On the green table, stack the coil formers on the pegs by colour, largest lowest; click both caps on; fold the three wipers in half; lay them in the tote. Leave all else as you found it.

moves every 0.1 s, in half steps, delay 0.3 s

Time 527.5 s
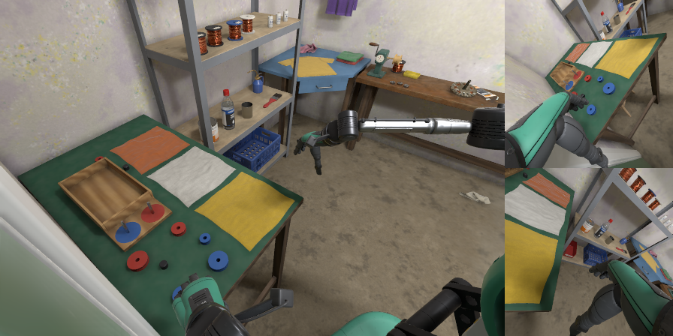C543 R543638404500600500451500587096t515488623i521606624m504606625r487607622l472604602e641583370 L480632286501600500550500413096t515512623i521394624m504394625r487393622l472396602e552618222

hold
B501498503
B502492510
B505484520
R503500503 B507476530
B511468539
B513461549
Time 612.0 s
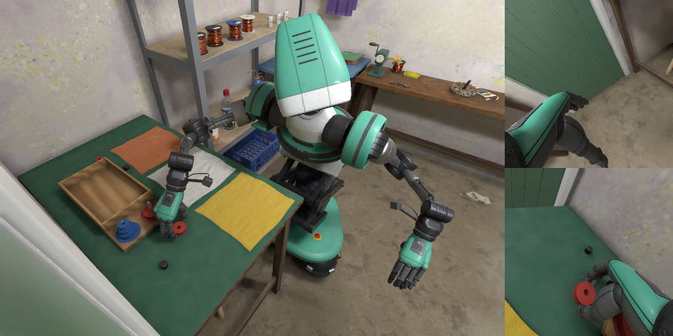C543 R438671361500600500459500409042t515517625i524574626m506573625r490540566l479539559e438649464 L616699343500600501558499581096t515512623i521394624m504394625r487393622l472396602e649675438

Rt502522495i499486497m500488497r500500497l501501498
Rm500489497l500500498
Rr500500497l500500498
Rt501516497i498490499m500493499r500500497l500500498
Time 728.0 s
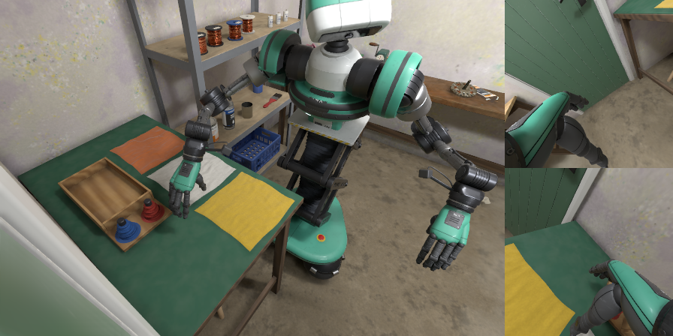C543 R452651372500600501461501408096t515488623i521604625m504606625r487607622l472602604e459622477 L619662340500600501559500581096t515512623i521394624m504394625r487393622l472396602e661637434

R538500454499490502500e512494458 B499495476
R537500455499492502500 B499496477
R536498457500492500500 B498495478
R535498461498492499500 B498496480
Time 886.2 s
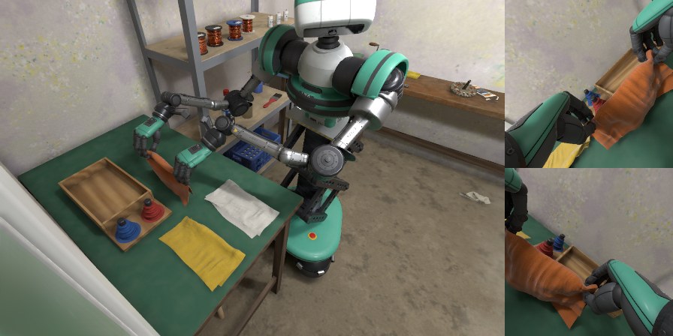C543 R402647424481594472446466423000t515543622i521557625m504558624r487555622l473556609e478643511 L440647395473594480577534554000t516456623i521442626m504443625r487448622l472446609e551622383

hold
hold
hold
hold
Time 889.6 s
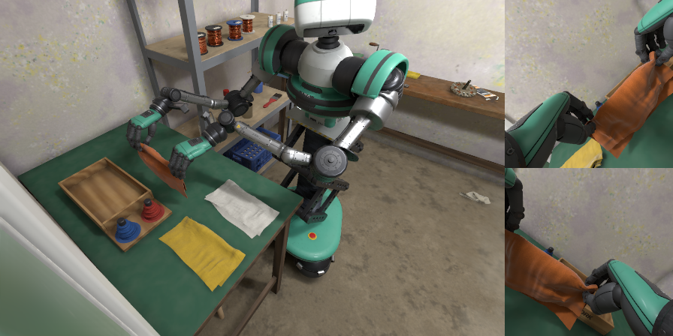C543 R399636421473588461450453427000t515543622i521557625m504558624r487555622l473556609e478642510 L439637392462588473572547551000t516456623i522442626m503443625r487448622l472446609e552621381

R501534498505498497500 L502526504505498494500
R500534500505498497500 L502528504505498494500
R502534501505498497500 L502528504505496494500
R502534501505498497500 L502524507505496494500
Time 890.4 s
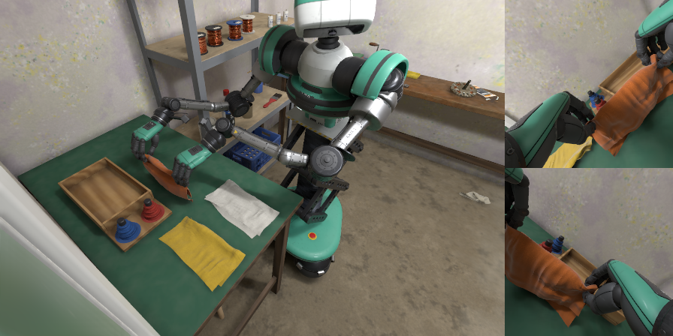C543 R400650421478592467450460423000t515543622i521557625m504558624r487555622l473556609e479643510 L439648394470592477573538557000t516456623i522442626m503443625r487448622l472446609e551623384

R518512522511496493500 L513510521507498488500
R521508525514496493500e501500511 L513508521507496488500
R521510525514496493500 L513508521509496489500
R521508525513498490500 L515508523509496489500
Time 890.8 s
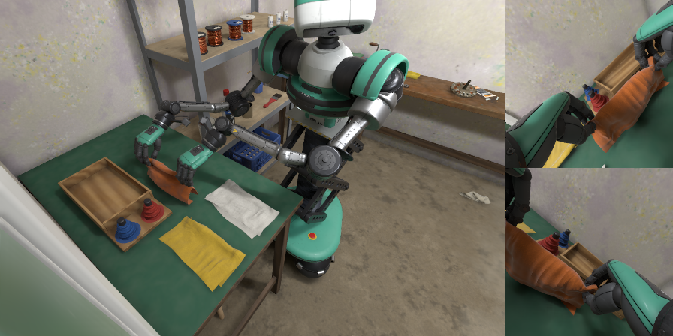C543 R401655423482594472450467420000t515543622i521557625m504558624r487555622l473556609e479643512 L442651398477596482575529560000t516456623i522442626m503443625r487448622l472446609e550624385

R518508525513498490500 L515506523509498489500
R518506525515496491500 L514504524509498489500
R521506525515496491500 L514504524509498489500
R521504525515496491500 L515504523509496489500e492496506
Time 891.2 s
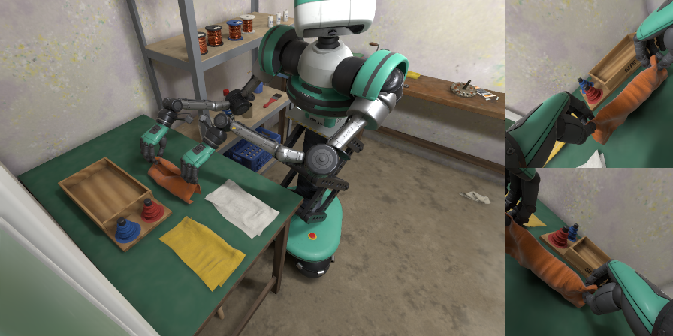C543 R406658428488597480450477416000t515543622i521557625m504558624r487555622l473556609e479643514 L445653402485598487575520563000t516456623i522442626m503443625r487448622l472446609e549624388

R518504525515496491500 L513502521509496489500
R516502521514496493500 L512500517508498491500
R511502515509498495500 L508502512506498492500
R506500508505500497500 L505502507
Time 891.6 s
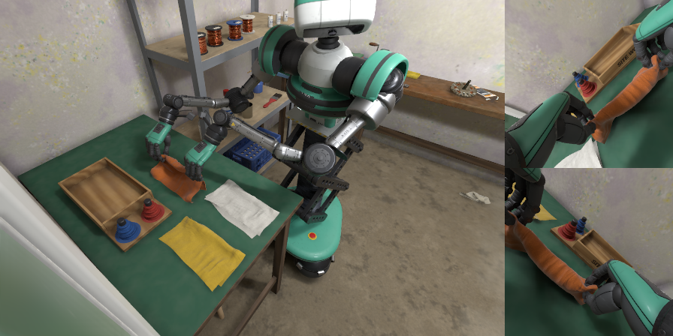C543 R410659434494599490451489413000t515543622i521557625m504558624r487555622l473556609e478642517 L448654407493599493575510565000t516457623i522442626m503443625r487448622l472446609e547624389

hold
hold
hold
R502502504496500502500 L503504503498502506500
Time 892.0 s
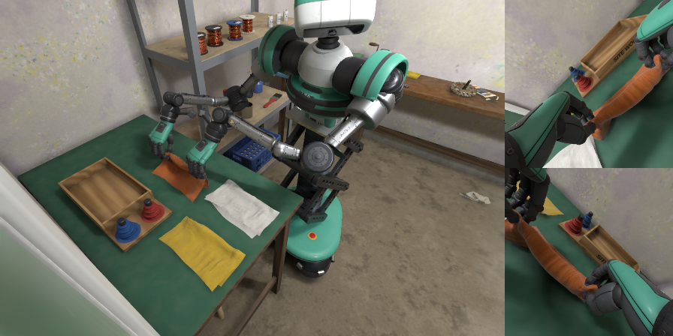C543 R412660438498600497452496412000t515543622i521557625m504558624r487555622l473556609e477641519 L450655410498600497574503567000t516457623i522442626m503443625r487448622l472446609e546624391

R503504505491504505500 L506510505494506511500
R508510509486506507500 L511518509489508514500
R508510512483508512500 L514522511486510517500
R509512515481508513500 L515526513485512518500
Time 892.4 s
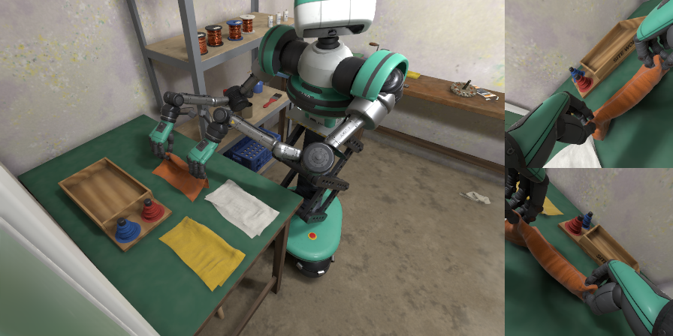C543 R413660438498600495452495412000t515543622i521557625m504558624r487555622l473556609e478641519 L451655410495600496575506566000t516457623i522442626m503443625r487448622l472446609e547625390

R509512515481510513500 L515526513485512518500
R511514515484508510500 L514524514487510515500
R514516517485508509500 L516524516491508514500
R514516517485508509500 L514524517493508512500
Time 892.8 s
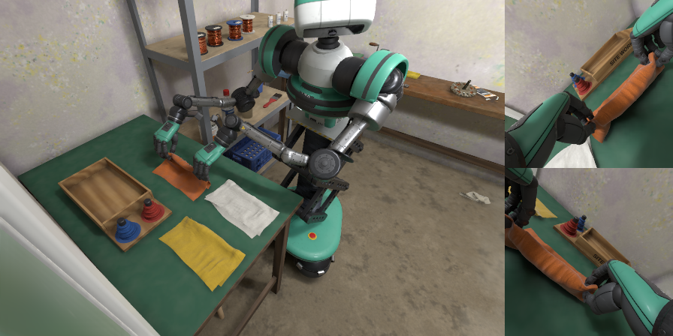C543 R414662440489598484448481417000t515543622i521557625m504558624r487555622l473556609e485645524 L453660412483598487578521559000t516456623i522442626m503443625r487448622l472446609e552629388

R513514519487508510500 L514522514493506512500
R511510515490506510500 L511518515495506509500
R510508510493506505500 L510514510495504506500
R505504507496504502500
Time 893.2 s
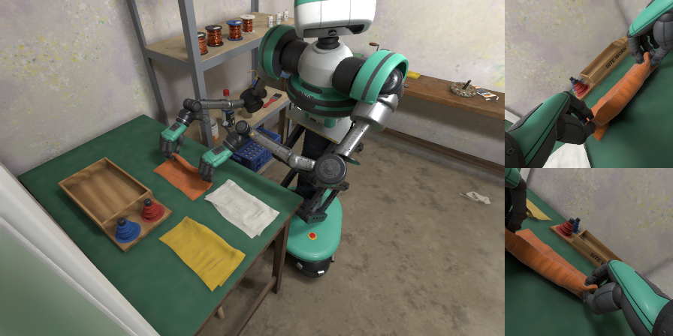C543 R416665443482595474445468423000t515543622i521557625m504558624r487555622l473556609e496649529 L455665415472594482579533552000t516456623i522442626m503443625r487448622l472446609e558633386

hold
hold
hold
hold
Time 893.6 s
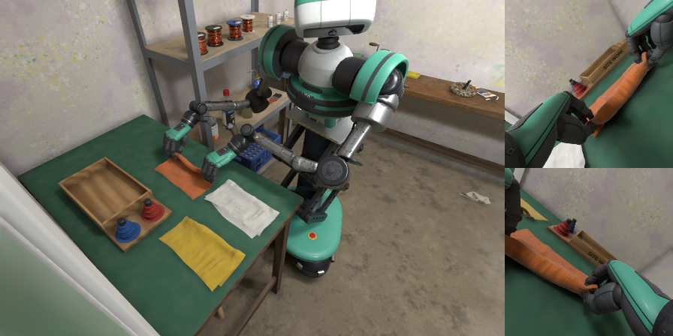C543 R417666445477593470443463427000t515543622i521557625m504558624r487555622l473556609e502651532 L457667417468593480578537550000t516456623i522442626m503443625r487448622l472446609e560634386

R497500495504498498500 L497498495503500497500
R493498489508494496500 L492498491505496494500e488490498
R487498484512492492500 L486496483509494489500
R485498480515492489500 L481494479510492485500
R484496479517490488500 L481494476511490483500
R484496479517490488500 L481494476511490483500
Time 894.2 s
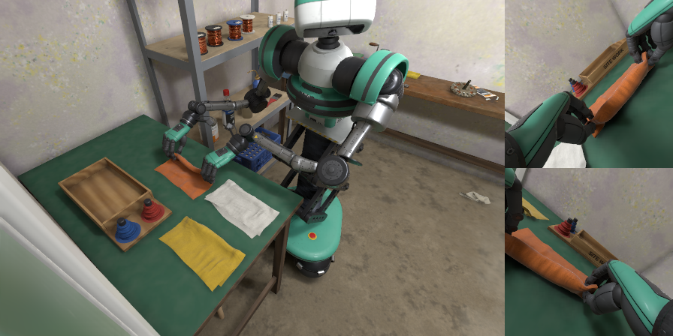C543 R417666444479594472444465424000t515543622i521557625m504558624r487555622l473556609e500650531 L456667416471594481579535551000t516456623i522442626m503443625r487448622l472446609e559634386

R483500480516492490500 L481498476511490486500
R485506480515492491500 L481504479511492486500
R485508480515492491500 L482508478510492488500
R487508481512492492500 L482508478510492488500
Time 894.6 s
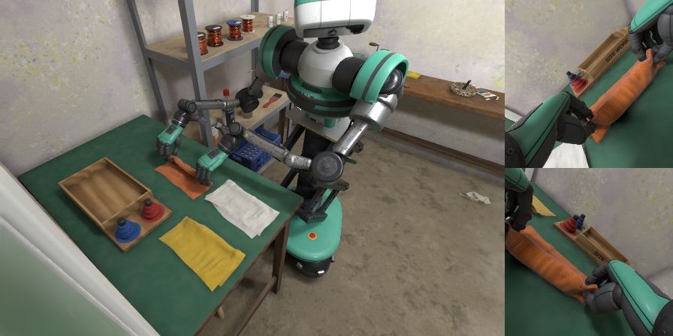C543 R414666440488598482447479418000t515543622i521557625m504558624r487555622l473556609e489647526 L452666412482598487578522558000t516456623i522442626m503443625r487448622l472446609e555631388

R489506485509494495500 L486506483508494491500
R493504489508496496500 L490504490506494492500
R497502495 L497502495
hold
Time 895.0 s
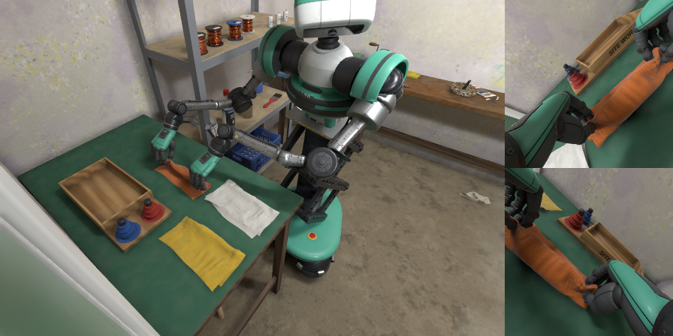C543 R411668437495600492451491413000t515543622i521557625m504558624r487555622l473556609e481643520 L449668407492600494576510564000t516456623i522442626m503443625r487448622l472446609e550629390

R500500500
hold
hold
R503500503 L503500503
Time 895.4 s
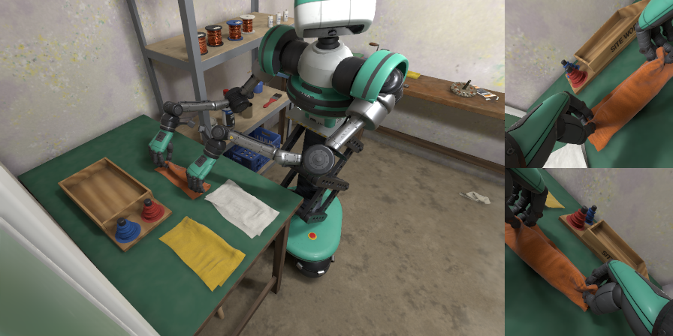C543 R410669435497600496453495412000t515543622i521557625m504558624r487555622l473556609e478642517 L448668406496600497575505566000t516457623i522442626m503443625r487448622l472446609e548627392

R505500507 L506500508500502500500
R508502512501502498500 L510502513501502498500
R513502516 L514504517501502498500
R514502517501504498500 L516504518501502498500
R513502519 L516504518
R512500517501502498500 L515502520501502498500e507502495
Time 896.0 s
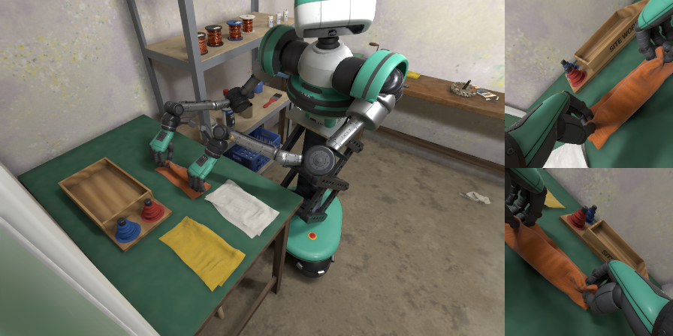C543 R411669436497600496452495412000t515543622i521557625m504558624r487555622l473556609e479643519 L449669407496600497575505565000t516457623i522442626m503443625r487448622l472446609e549628391

R513502516501502498500 L516504518
R511502512 L513504513500502500500
R510502510 L510504510500502500500
hold
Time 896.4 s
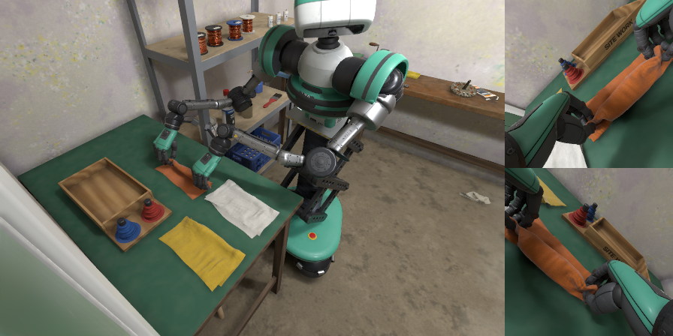C543 R414669440498600497451496413000t515543622i521557625m504558624r487555622l473556609e481643522 L452670411497600498576504565000t516457623i522442626m503443625r487448622l472446609e550630391

hold
hold
hold
hold
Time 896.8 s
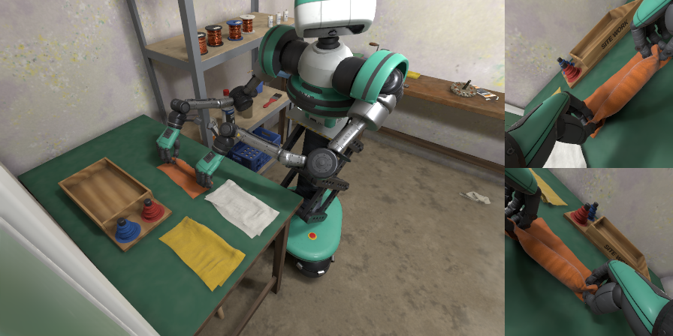C543 R415669442498600497450496414000t515543622i521557625m504558624r487555622l473556609e483644524 L454670413497600498577504564000t516457623i522442626m503443625r487448622l472446609e551630391

R500494500 L500494500
R498486499499502502500 L498486499499500502500
R497476497497502503500 L497474497
R497470497496500502500 L497466495497500503500
R495464496496500502500 L497462495497500503500
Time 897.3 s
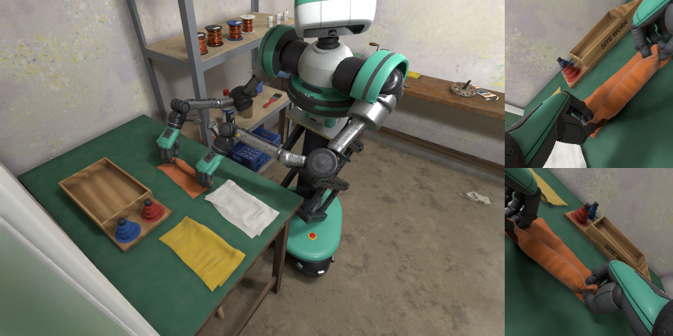C543 R415669442499600497450497414000t515543622i521557625m504558624r487555622l473556609e483644524 L454670413497600498577504564000t516457623i522442626m503444625r487448622l472446609e551630391

R495466496 L497464495497500503500
R495466496499502502500 L497464495
R498466496 L498464496499502502500
R497464495497500503500 L498462496
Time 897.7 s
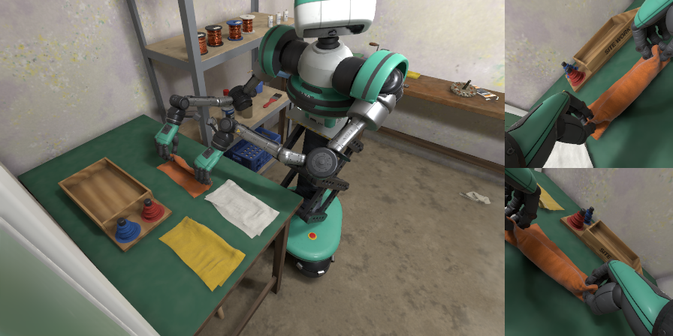C543 R415664441497600495449494414000t515543622i521557625m504558624r487555622l473556609e482643524 L453664413495600496577506564000t516457623i522442626m503444625r487448622l472446609e551629390

R497466495 L498462496497502500500
R495468496497502500500 L498462496
R497466497 L495464496499500502500e492482491
R498466496 L497464495499500502500
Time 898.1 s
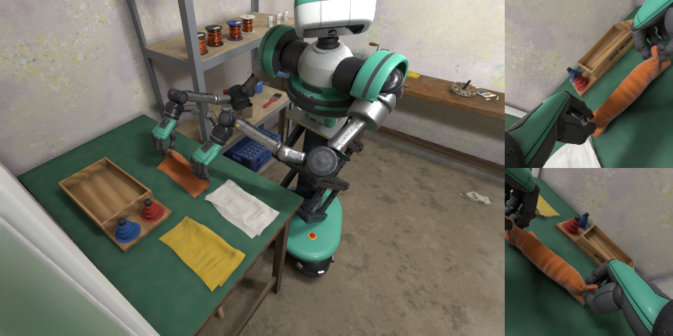C543 R414657440496600494449492414000t515543622i521557625m504558624r487555622l473556609e479642523 L453657411494600495577507563000t516457623i522442626m503444625r487448622l472446609e550627389

R497466495499500502500 L498464496499500502500
R497466495e493496486 L498462496
R498468496 L498464496499502502500
R498472496497500500500 L498470496
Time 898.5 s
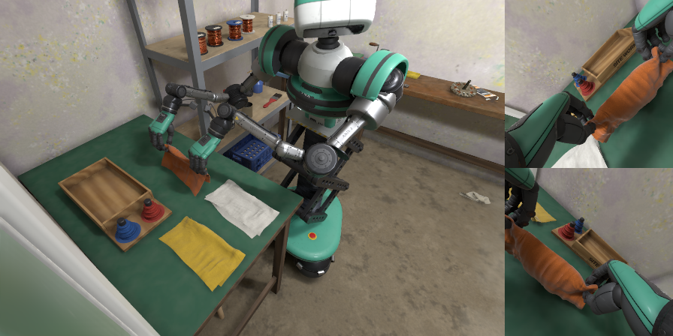C543 R413650440496600492448491415000t515543622i521557625m504558624r487555622l473556609e477640522 L452649411493600494578509562000t516457623i522442626m503444625r487448622l472446609e548623387

R498482499 L500480497
R498488499 L498488499
hold
hold
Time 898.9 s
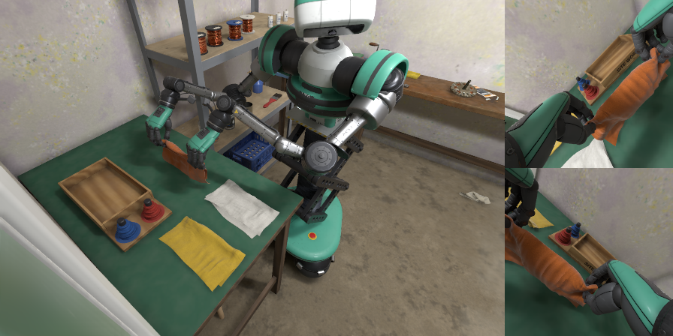C543 R413644439495600491448490415000t515543622i521557625m504558624r487555622l473556609e475639519 L451642410492599493578510562000t516457623i522442626m503444625r487448622l472446609e547621387

hold
hold
hold
hold
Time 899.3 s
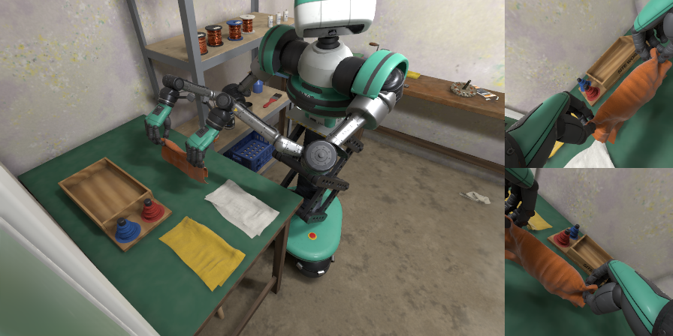C543 R412643438495599491448489415000t515543622i521557625m504558624r487555622l473556609e474639519 L451641409492599493578510561000t516457623i522442626m503444625r487448622l472446609e546620387

hold
hold
hold
hold
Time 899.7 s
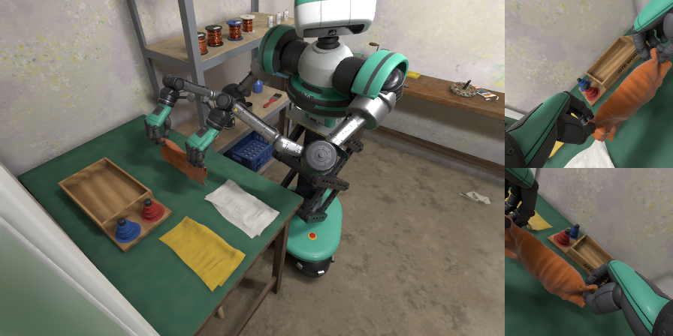C543 R412643438495599491448489415000t515543622i521557625m504558624r487555622l473556609e474639519 L451641409492599493578510561000t516457623i522442626m503444625r487448622l472446609e546620387

hold
hold
hold
hold
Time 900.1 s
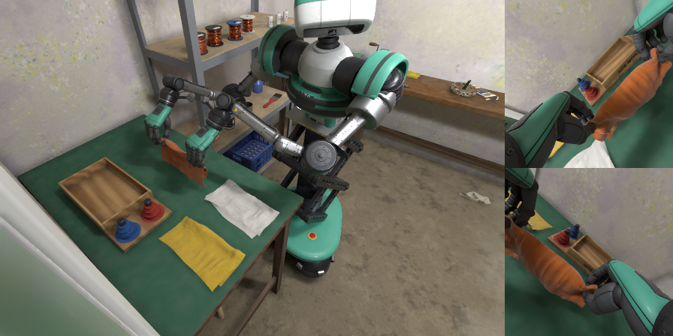C543 R412643438495599491448490415000t515543622i521557625m504558624r487555622l473556609e474639519 L451641409492599493578510562000t516457623i522442626m503444625r487448622l472446609e546620387

hold
hold
hold
hold
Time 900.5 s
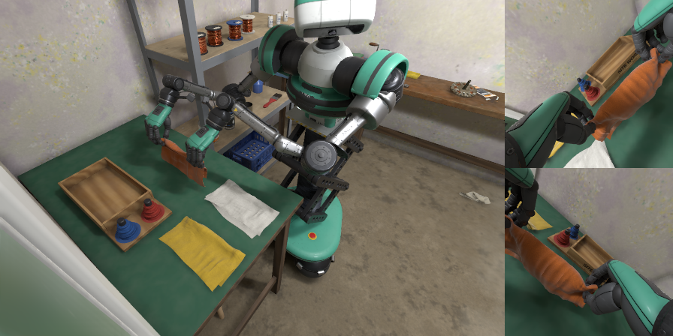C543 R412643438495599491448489415000t515543622i521557625m504558624r487555622l473556609e474639519 L451641409492599493578510562000t516457623i522442626m503444625r487448622l472446609e546620387

R498506499 L498504499
R498512496503500500500 L498510496501500498500
R497522495504500498500 L495518493503500497500
R495526493505502497500 L495522491505498497500
R495530493505500497500 L495526491505498497500
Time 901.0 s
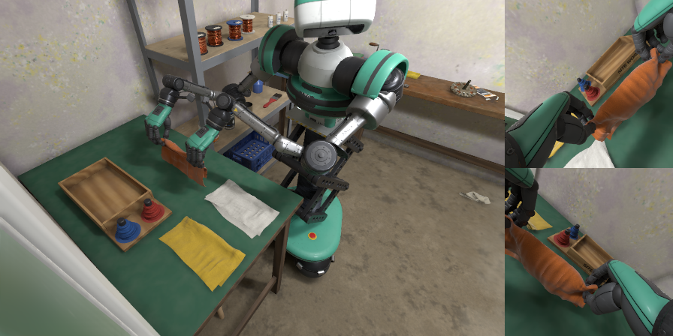C543 R412643438495599491448489415000t515543622i521557625m504558624r487555622l473556609e475639519 L451641409492599493578510562000t516457623i522442626m503444625r487448622l472446609e546620387

R496528492506500499500 L493524489504500495500
R495528491506500499500 L492522488504500495500
R493526489505500497500 L490518484504500495500
R489522485505500497500 L487516481504500495500
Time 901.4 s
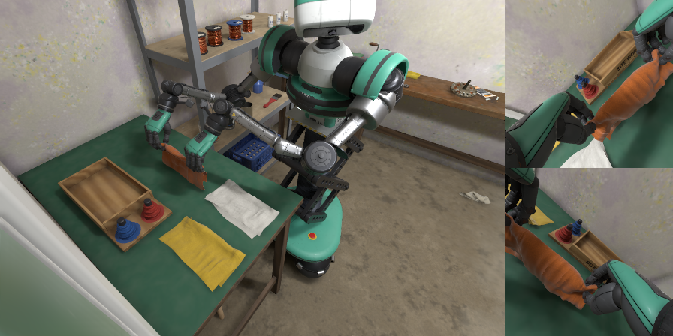C543 R411648437497600494448493415000t515543622i521557625m504558624r487555622l473556609e474639517 L450646408495600496578506562000t516457623i522442626m503444625r487448622l472446609e547621387

R485518480505500497500 L485514480505500494500
R482516478507498495500 L485512480505500494500
R482514478507498495500 L485512480504500495500
R482514478507498498500 L485512477504500495500e491484498
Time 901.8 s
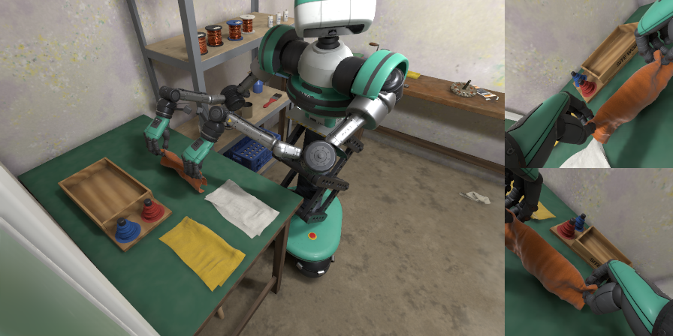C543 R410654435499600498448498415000t515543622i521557625m504558624r487555622l473556609e474638515 L448650405498600499578502562000t516457623i522442626m503444625r487448622l472446609e546621388

R485514477507500498500 L485512480505500497500e491480495
R487510481505500497500 L488510483503500497500e491480495
R490506487504500498500 L492508488503500497500e493484496
R494504495
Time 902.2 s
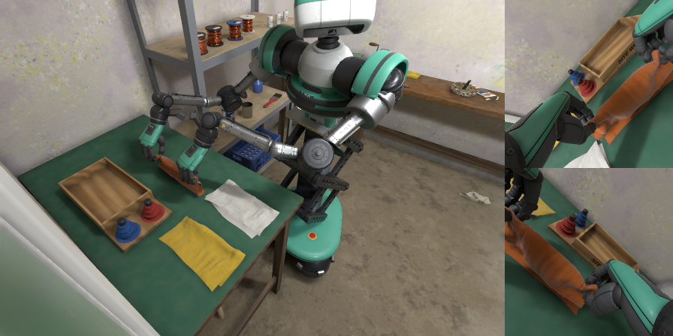C543 R406657430502600503449504414000t515543622i521557625m504558624r487555622l473556609e470636509 L445653401503600502578496562000t516457623i522442626m503444625r487448622l473446609e544619389

R498502499
hold
hold
hold
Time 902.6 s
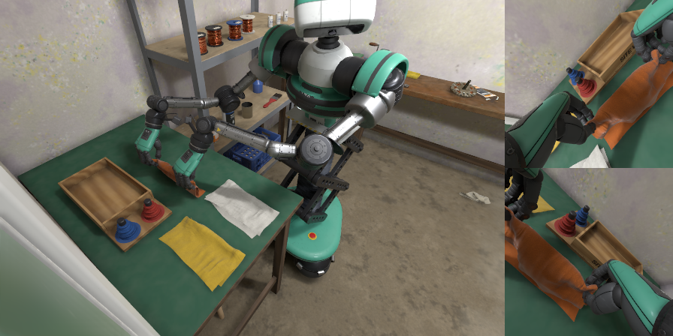C543 R404659428503600506449507414000t515543622i521557625m504558624r487555622l473556609e469634504 L443655398505600504578493562000t516457623i522442626m503444625r487448622l472446609e542616388

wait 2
R503500505 L503500503
R506502508501498498500 L505502507501500498500
R510504513503498497500 L510504510
R513504516 L510504513503500497500
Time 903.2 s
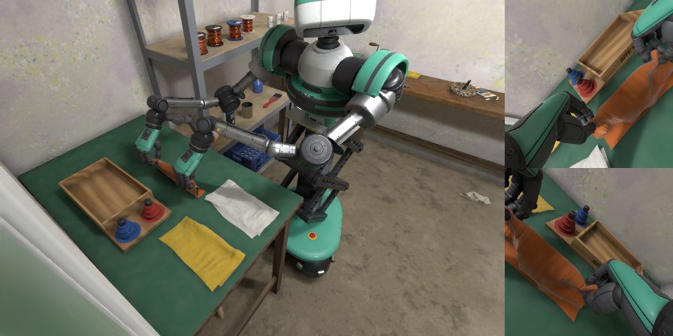C543 R404659428503600506449507414000t515543622i521557625m504558624r487555622l473556609e469634504 L443655399505600504578493562000t516457623i522442626m503444625r487448622l472446609e542616388

R516504518504500498500 L511506515503500497500
R515504520504498498500 L512506517503500497500
R515504520504498498500 L513506516503500497500
R516506518503498497500 L513506516502500494500
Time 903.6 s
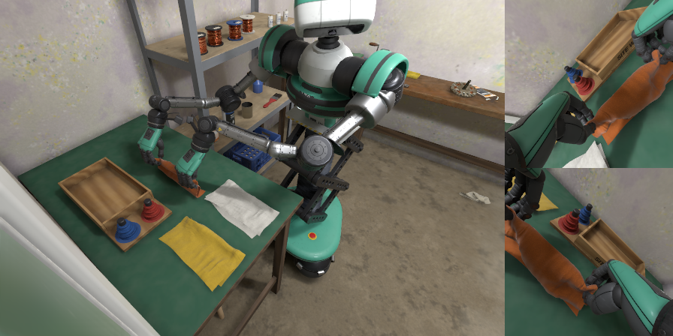C543 R407660430504600507450509414000t515543622i521557625m504558624r487555622l473556609e469635506 L445656401506600506578491562000t516457623i522442626m503444625r487448622l472446609e543617388

R516506518503500497500 L513506516
R514506517503500497500 L513506516503500497500
R511504515504498498500 L511506512503500497500
R510502510 L506504508
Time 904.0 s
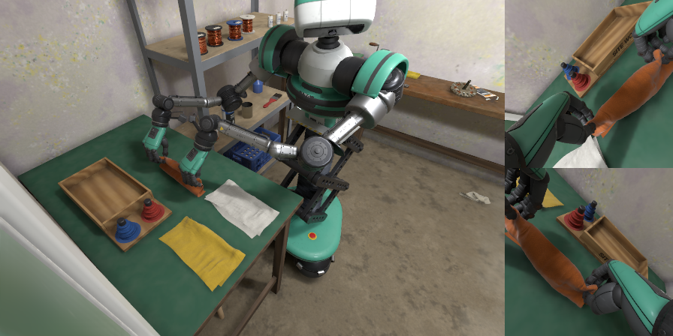C543 R410661434506599510451512414000t515543622i521557625m504558624r487555622l473556609e471636510 L447657404509599507578488562000t516457623i522442626m503444625r487448622l472446609e543618389

R505500507 L503502505
hold
hold
hold
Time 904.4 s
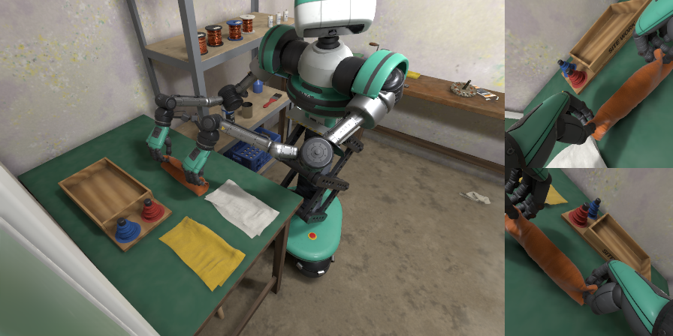C543 R412662437507599512452514414000t515543622i521557625m504558624r487555622l473556609e472637512 L449658406511599508577486562000t516457623i522442626m503444625r487448622l472446609e544619389

R498492496497502500500 L500490497497500503500
R495484493492502504500 L498482496494500508500
R492476491488504508500 L495472493491502514500
R490470490484504510500 L495466491489504517500
R489466485483506512500 L493462489486504517500
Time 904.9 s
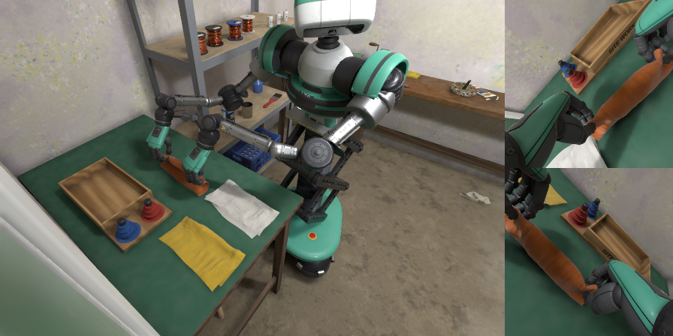C543 R412661437507599511451513414000t515543622i521557625m504558624r487555622l473556609e472637513 L449657406510599507578488562000t516457623i522442626m503444625r487448622l472446609e544619389

R490466484483506512500 L493462489485504518500
R489466485484506510500 L493466489485502518500
R490470487482504509500 L497472495488502518500e511494480
R497482497484504510500 L506492508490504515500
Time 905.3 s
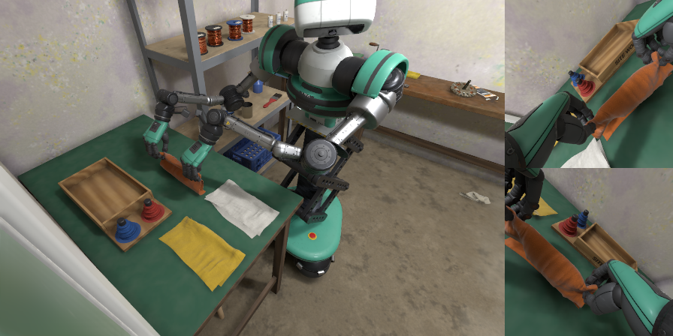C543 R409655434499600500448499415000t515543622i521557625m504558624r487555622l473556609e473638514 L447650404498600499580502561000t516457623i522442626m503444625r487448622l472446609e546619386

R508500509484506510500 L517512520491506514500
R516512518487506510500 L523524529490506512500
R521518525487504510500 L523524529490506512500
R521522528488504508500 L521526528493504512500
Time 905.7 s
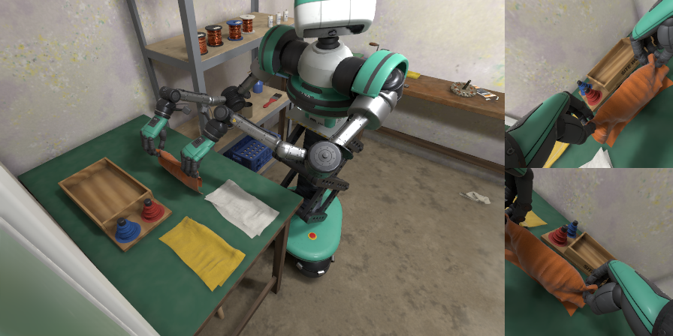C543 R408650432492599488445486417000t515543622i521557625m504558624r487555622l473556609e474639514 L447647404486599491580517558000t516457623i522442626m503444625r487448622l472446609e548618383

R521524528488504508500 L522526526493504512500
R522524526488506508500 L522526526491506511500
R524524528488506508500 L522526526492506509500
R521524528492504506500 L520526527496504507500
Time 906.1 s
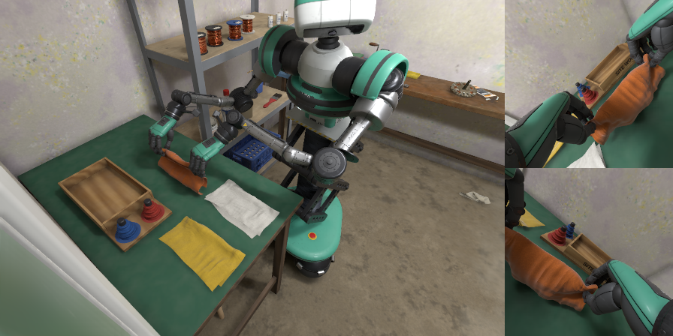C543 R411654436486597479443475421000t515543622i521557625m504558624r487555622l473556609e483645522 L451652409477596485580528554000t516457623i522442626m503444625r487448622l472446609e553624382

R520524527496504505500 L518528525497504503500
R520524527497504503500 L519528524499504502500
R520524527496504502500 L519528524499504502500e510510500
R521522525497504500500 L519528524499504502500e510508500
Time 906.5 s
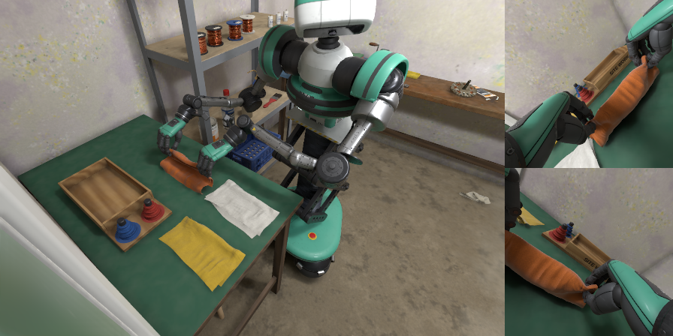C543 R415659442479594473443466426000t515543622i521557625m504558624r487555622l473556609e494648529 L455657414470594482579535550000t516457623i522442626m503444625r487448622l472446609e557628382

R521522525499504502500 L518528525499504502500
R521520528499504502500 L520526527499504502500
R521518528499504502500 L521522525499504502500
R518512522500504500500 L518516522500504500500
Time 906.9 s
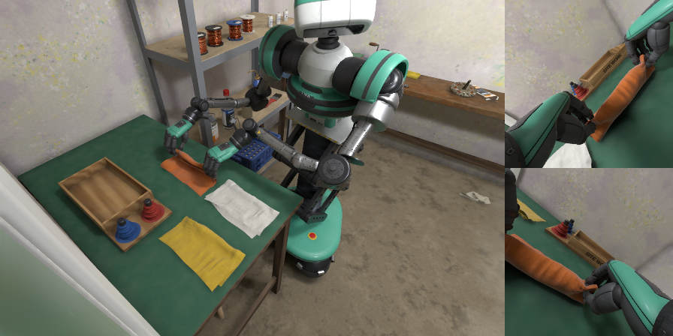C543 R419664447477593472441464428000t515543622i521557625m504558624r487555622l473556609e502650534 L459663419468593482580536547000t516457623i522442626m503444625r487448622l472446609e559630382

R514508517 L513510516
R508502509500502500500 L506506508
hold
R500500500
